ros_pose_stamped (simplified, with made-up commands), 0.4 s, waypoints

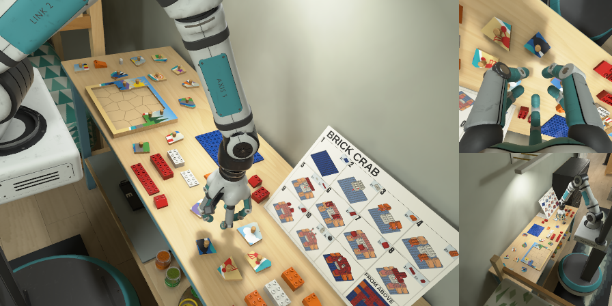R 452 -209 88, 0 0 -100, 41 91 0, 47, tips 0 -31 147, 30 -9 146, 19 26 146, -18 25 146, -29 -9 146. Base. Camera 66 -612 792, 50 55 -67, 82 -55 16
pose: {position: {x: 0.4525, y: -0.2090, z: 0.0880}, orientation: {x: -0.210, y: -0.978, z: 0.002, w: 0.001}}
gripper: {position: 0.0469}
thumb: {thumb_x: 0.0000, thumb_y: -0.0314, thumb_z: 0.1466}
index: {index_x: 0.0299, index_y: -0.0094, index_z: 0.1463}
middle: {middle_x: 0.0186, middle_y: 0.0257, middle_z: 0.1461}
ring: {ring_x: -0.0181, ring_y: 0.0254, ring_z: 0.1464}
little: {little_x: -0.0293, little_y: -0.0092, little_z: 0.1463}
base: {forward: 0.0000, left: 0.0000, turn_left: 0.000}

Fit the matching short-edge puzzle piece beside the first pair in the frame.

pose: {position: {x: 0.4421, y: -0.2135, z: 0.0835}, orientation: {x: -0.206, y: -0.979, z: 0.001, w: -0.002}}
gripper: {position: 0.0413}
thumb: {thumb_x: 0.0000, thumb_y: -0.0274, thumb_z: 0.1466}
index: {index_x: 0.0264, index_y: -0.0089, index_z: 0.1463}
middle: {middle_x: 0.0171, middle_y: 0.0232, middle_z: 0.1461}
ring: {ring_x: -0.0166, ring_y: 0.0224, ring_z: 0.1464}
little: {little_x: -0.0263, little_y: -0.0087, little_z: 0.1463}
